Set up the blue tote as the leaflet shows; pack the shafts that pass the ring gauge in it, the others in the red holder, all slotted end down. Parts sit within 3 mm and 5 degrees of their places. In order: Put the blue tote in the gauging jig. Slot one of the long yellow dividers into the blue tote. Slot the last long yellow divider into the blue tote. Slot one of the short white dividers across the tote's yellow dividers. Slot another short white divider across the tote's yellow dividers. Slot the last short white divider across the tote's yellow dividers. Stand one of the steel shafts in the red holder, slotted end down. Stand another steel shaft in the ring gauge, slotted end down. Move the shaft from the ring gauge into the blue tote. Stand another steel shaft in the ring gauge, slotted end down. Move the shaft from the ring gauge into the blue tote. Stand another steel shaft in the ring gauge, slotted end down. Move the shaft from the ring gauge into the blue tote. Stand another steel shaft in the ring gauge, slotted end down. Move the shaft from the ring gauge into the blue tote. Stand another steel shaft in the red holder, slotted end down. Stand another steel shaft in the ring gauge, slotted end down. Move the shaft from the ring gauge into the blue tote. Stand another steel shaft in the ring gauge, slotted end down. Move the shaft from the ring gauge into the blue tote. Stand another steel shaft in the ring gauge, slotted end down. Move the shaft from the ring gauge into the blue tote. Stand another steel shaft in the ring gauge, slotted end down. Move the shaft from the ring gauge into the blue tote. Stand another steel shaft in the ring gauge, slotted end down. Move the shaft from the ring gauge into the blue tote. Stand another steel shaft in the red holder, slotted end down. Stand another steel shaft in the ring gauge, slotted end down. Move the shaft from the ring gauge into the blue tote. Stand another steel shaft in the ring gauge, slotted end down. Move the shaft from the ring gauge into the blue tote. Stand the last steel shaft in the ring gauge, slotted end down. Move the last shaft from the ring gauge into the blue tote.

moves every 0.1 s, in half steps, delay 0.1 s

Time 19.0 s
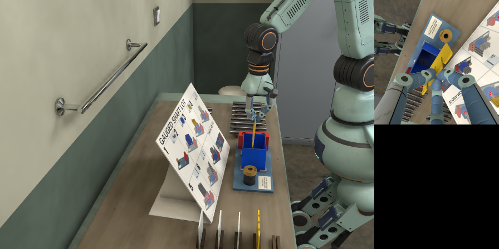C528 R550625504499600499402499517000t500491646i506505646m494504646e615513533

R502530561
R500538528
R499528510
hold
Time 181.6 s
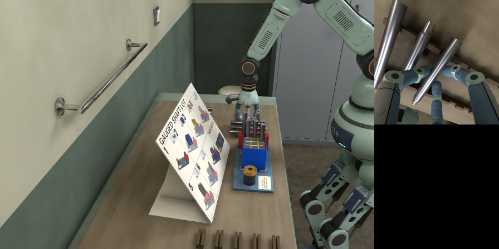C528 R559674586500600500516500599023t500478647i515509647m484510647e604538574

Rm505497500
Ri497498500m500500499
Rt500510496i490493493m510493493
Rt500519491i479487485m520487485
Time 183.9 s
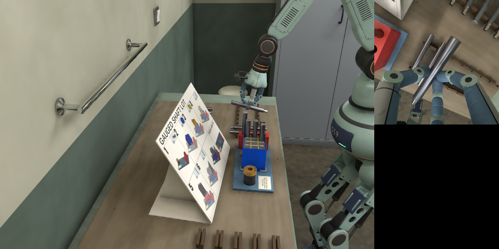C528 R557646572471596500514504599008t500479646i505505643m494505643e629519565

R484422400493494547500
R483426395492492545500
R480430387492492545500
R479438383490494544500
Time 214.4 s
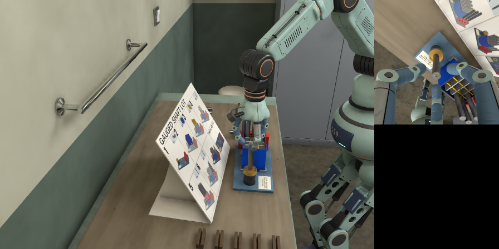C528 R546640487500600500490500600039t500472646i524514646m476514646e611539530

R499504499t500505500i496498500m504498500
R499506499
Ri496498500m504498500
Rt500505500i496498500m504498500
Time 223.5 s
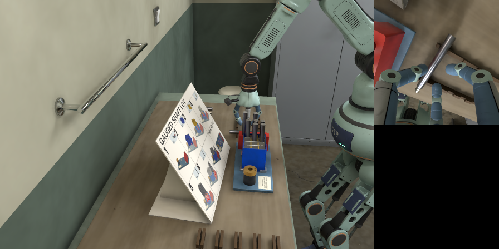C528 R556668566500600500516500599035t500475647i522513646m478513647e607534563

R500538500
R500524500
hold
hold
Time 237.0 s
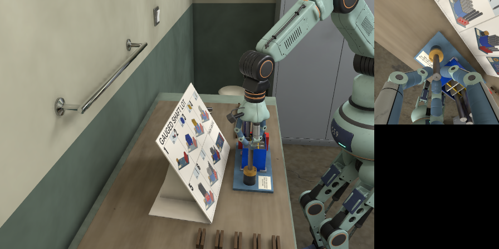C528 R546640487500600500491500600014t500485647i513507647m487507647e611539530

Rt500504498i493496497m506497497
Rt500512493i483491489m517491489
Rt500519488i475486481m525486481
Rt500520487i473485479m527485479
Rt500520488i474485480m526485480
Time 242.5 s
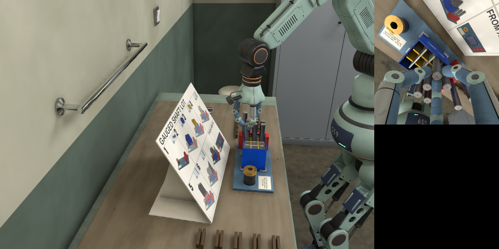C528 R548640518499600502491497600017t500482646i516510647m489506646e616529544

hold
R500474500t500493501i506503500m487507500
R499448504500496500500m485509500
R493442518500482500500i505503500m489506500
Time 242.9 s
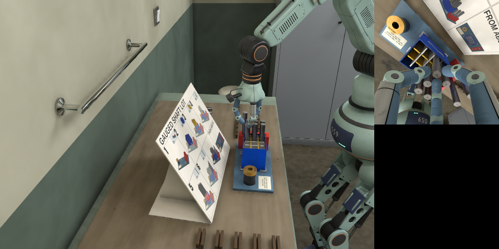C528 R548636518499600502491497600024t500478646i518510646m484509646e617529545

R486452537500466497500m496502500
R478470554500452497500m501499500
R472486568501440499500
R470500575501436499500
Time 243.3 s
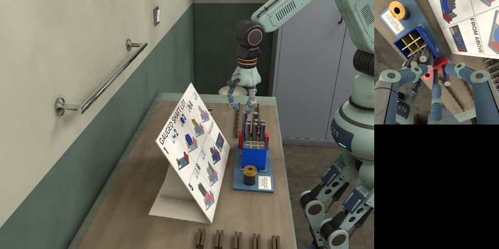C528 R544628527499600502462498593034t500475647i521512647m478513646e620526549

R470508578500434497500
R468514581500434497500
R465516584501434499500
R465518586501436499500
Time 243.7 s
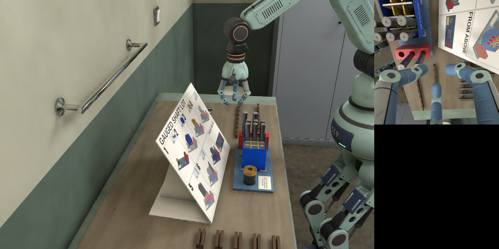C528 R538629544500600501423499564034t500475647i522512647m478512646e616528554

R465520592500434500500
R463522593500434500500
R462524595501434499500
R461526596501434499500
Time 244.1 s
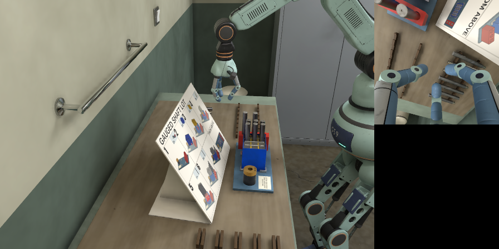C528 R530634564500600501402500519034t500475647i522512647m478512646e609532562

R462528595500436500500
R462528595500434500500
R465528592501434501500
R466528588501434501500
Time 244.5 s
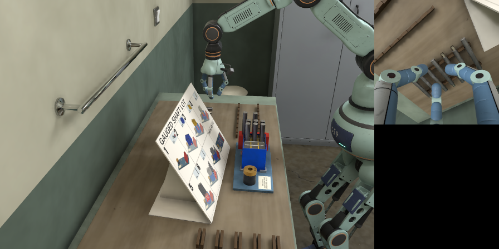C528 R521640585500600500404500470034t500475647i522512647m478512646e601541571

R468528584500436500500
R468530581500434500500
R469532576501434501500
R472534574501434501500
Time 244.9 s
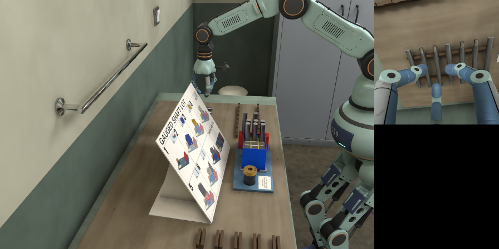C528 R514646603500600500430500429034t500475647i522512647m478512646e594552580

R472538571500436500500
R473548567500436500500
R476558558501442501500
R485562538501462501500
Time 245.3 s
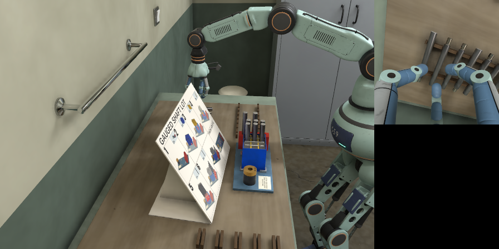C528 R508656619500600499471500404034t500475647i522512647m478512646e588568589

R492556517501482501500
R497532506
R501510501
R500500500500500500500
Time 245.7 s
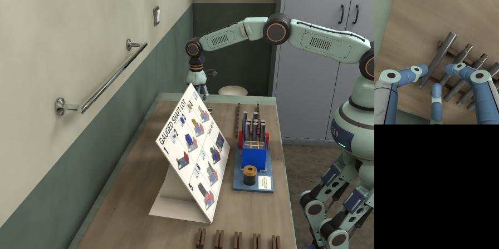C528 R507665622500600500484500401034t500475647i522512647m478512646e585578593

R500500500
hold
R500504500
R501518499
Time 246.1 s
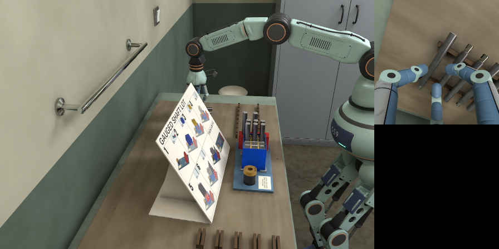C528 R507665622500600500484500401034t500475647i522512647m478512646e585578593

R500536497
R500542497
R500538500
R500524500
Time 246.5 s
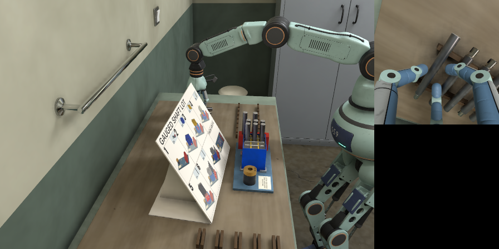C528 R507672622500600500484500401034t500475647i522512647m478512646e584581593

hold
hold
hold
R503500500t500505500i496498500m504498500
hold
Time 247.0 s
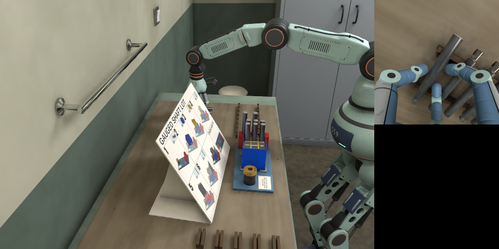C528 R507674622500600500484500401034t500475647i522512647m478512646e584583593

Rt500505500i496498500m504498500
R500498500t500500499i496498500m504498500
Rt500499500i496498500m504498500
Ri496497500m504498500
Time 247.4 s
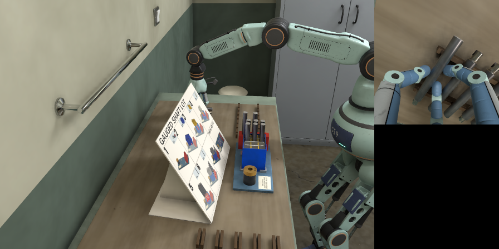C528 R507674622500600500484500401025t500479647i517510647m483510646e584582593

Ri495497500m504497500
Ri495497500m504497500
Ri495497500m504497500
Ri495497500m500499500
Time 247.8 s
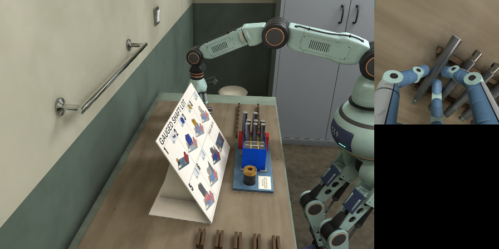C528 R507674622500600500484500401019t500478647i513508647m487508647e584582593

Ri495496499
Ri494496499
Ri494495499
Rt500507497i492494495m508496496
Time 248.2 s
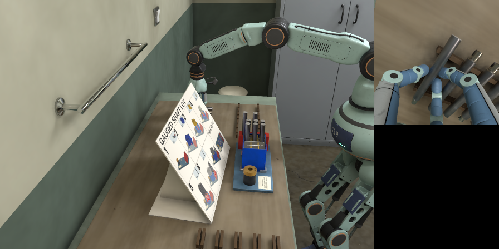C528 R507674622500600500484500401016t500477647i509506648m487507647e584582593

Rt500516493i482488487m519489489
Rt500525488i474483477m527485480
Rt500526486i474483475m525485479
Ri474483476m524485480
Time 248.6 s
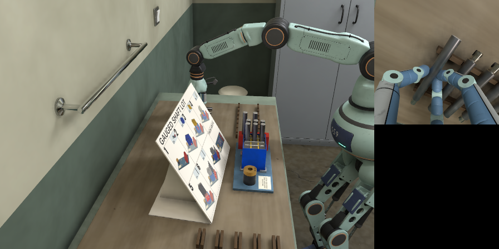C528 R507674622500600500484500401008t500478647i504505646m493505644e584582593

hold
hold
hold
R500494500
R500472500
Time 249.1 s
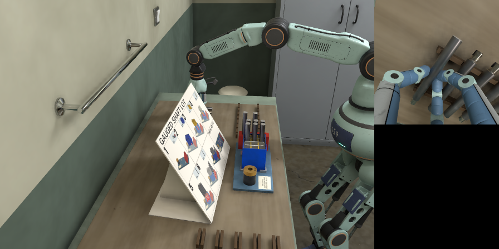C528 R507674622500600500484500401007t500479646i504505645m494505644e584582593

R501446499500502500500
R506424483499514507500
R511416463497528514500
R517418443494542520500
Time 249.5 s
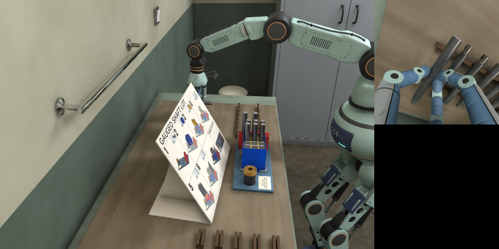C528 R507664621498600499480499402007t500479646i504505645m494505644e586574592

R520428429492552523500
R521438425487556524500
R521446425486556525500
R520454426485554524500
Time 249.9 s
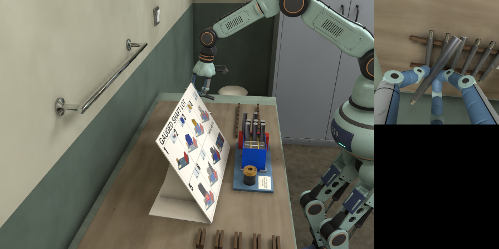C528 R511649606480598498447487416007t500479646i504505645m494505644e597548583

R520458426485554524500
R520460426482552524500
R520462424479552527500
R518466425476552527500
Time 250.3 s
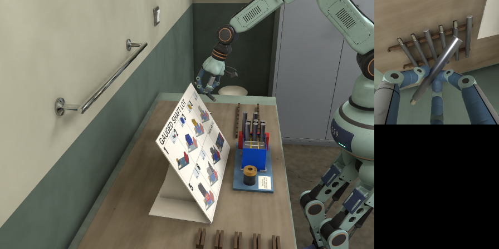C528 R514639590461592498423466447007t500479646i504505645m494505644e609533574

R518468425476550527500
R518472425473548527500
R518474422470548527500
R518476419468546527500
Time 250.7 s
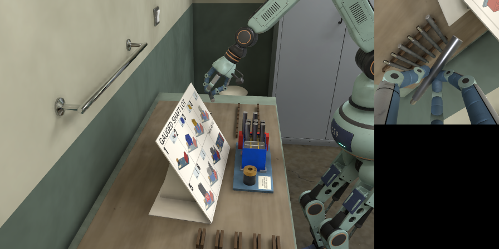C528 R518632574442582501419443486007t500479646i504505645m493505644e620524566

R518476417466544528500
R518478417465542530500
R518482417462540530500
R521486414459538530500
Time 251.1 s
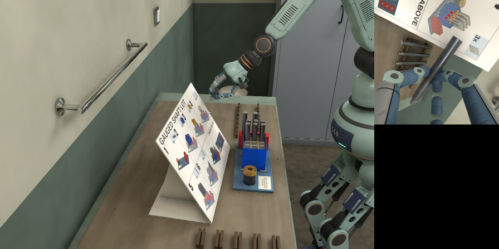C528 R521627556427568505436429529007t500479646i504505645m493505644e626520559

R522490412459534530500
R524494411458532531500
R527498411456532530500
R529500408455530531500
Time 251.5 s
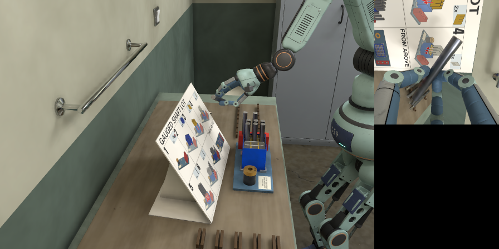C528 R526624537415552508465433565007t500479646i504505645m493505644e627521551

R534506404455526534500
R539512401453524535500
R542520401452520537500
R545528401455516540500
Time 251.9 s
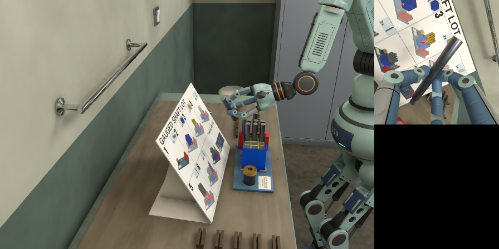C528 R533625517407534512495455589007t500479646i503505645m493505644e623527536

R548536401455514543500
R548550407459510541500
R545562418465506535500
R530564448477504523500
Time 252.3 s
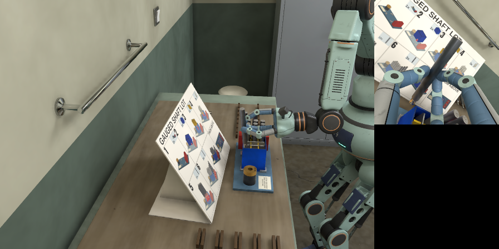C528 R544633496402509515514488598007t500479646i503505645m493505644e619545512

R513552479492502511500
R503530497
hold
hold
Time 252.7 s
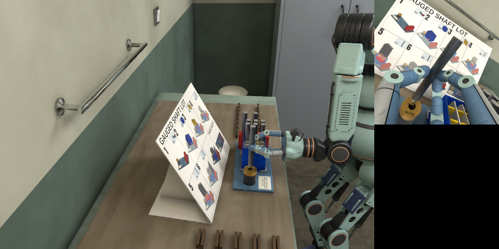C528 R548644489401500517517500599007t500479646i503505645m493505644e618560500

hold
R500502500504500496500
R500508503506500494500
R500512503504500496500
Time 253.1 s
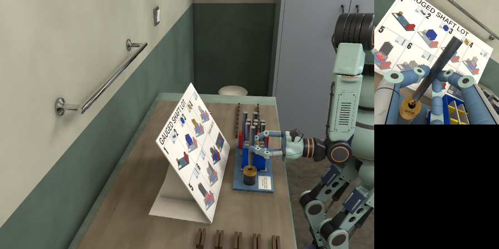C528 R548644489401501517517498599007t500479646i503505645m493505644e618560500

R500514500
R500510500
hold
hold
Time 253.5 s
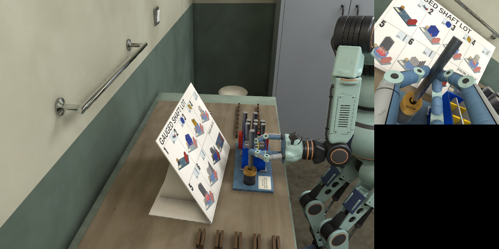C528 R548647489401502517517496599007t500479646i503505645m493505644e617561500

R500504500500500506500
R500512500499500510500
R501516499501500510500
R503512500503500508500
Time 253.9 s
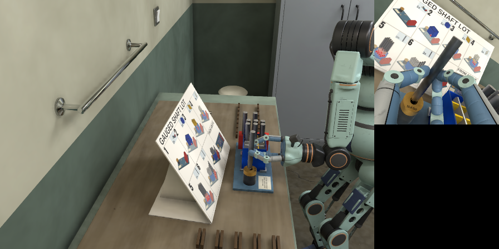C528 R548648489401498517517497599007t500479646i503505645m493505644e616564499

R506508500501500510500
R510506499501500513500
R511506497501500513500
R508506497501500510500
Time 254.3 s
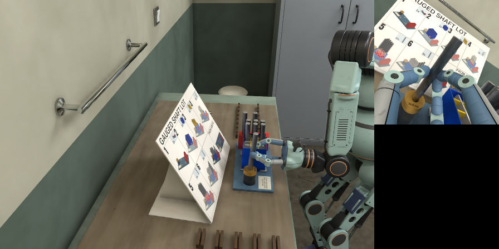C528 R549650489402490517517497598007t500479646i504505645m494505644e615570496

R507506499501500507500
hold
R500502500500500497500
R496500501499500490500
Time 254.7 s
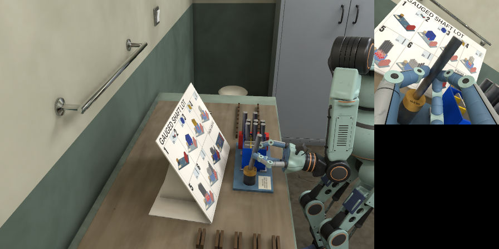C528 R551651488403485517517497598007t500479646i504505645m494505644e615574494

R492500503496500484500
R489498503497500483500
R490498501497500483500
R492498500497500486500
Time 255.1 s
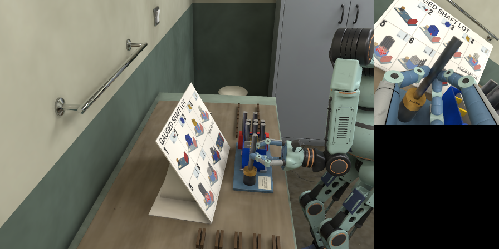C528 R549651489401497517517497599007t500479646i503505645m493505644e616569497

R496498501
R499498501500500497500
hold
hold
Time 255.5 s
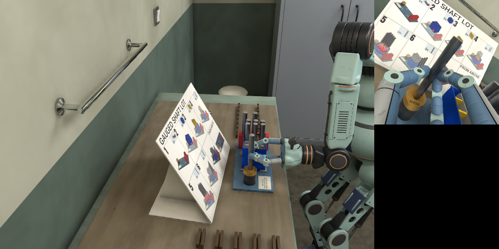C528 R548651489401502517517497599007t500479646i503505645m493505644e616565498

R500506500
R500514500
R499524499
R499528499
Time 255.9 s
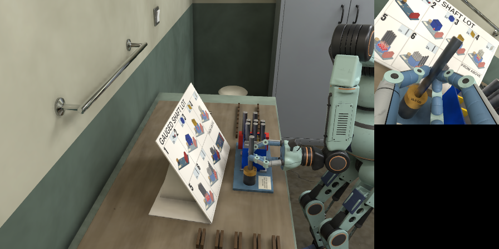C528 R548653489401502517517497599007t500479646i503505645m493505644e616567498

R500524500
R499516501
R499510501
R500504500
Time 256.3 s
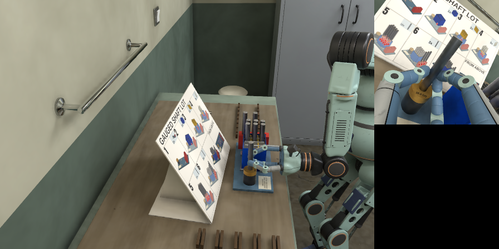C528 R548658489401502517517497599007t500479646i504505645m494505644e614571496

hold
hold
Rt500519491i480486484m519488486
Rt500507497i493495495m507496496
R500496500t500499500i501500500m499500500
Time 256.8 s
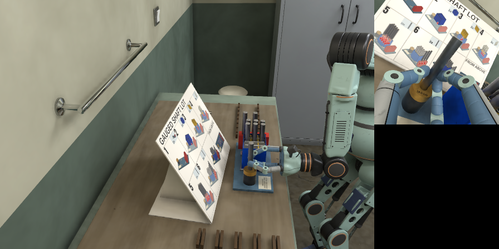C528 R548658489401502517517497599008t500479646i504505646m493505644e614572496

Rt500497500i503501500m498501500
Rt500496500i504502500m496502500
R499496501499498499500t500488500i518508500m487507501
R500482500496496493500i520509500m485508502
